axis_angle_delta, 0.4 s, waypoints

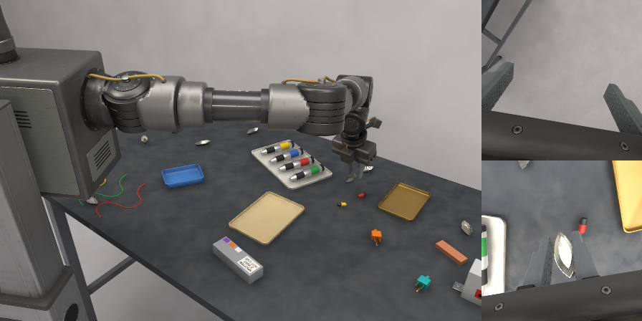R 386 -747 77, 22 -12 -97, -51 -86 -1, 23. L 468 426 241, 0 0 -100, 0 100 0, 110. Base. Camera -710 -643 796, 83 17 -54, 19 -98 -2

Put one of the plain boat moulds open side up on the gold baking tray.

right position: -1.7 -10.3 -1.8; rotation: -0.03 -0.02 -1.00 4.3; gripper: 2.1
left position: 0.0 0.0 0.0
base: 0.0 0.0 0.0
